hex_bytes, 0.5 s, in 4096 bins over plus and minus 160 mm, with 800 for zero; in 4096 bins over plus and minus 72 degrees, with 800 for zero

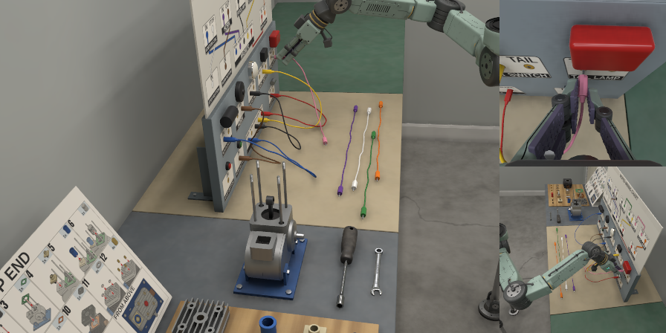R 61 638 1727, -67 73 15, 21 0 98, 11. Base. Camera 812, -4 52 86, 100 8 0

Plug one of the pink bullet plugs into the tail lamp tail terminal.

84B803868800800800FFF800800800
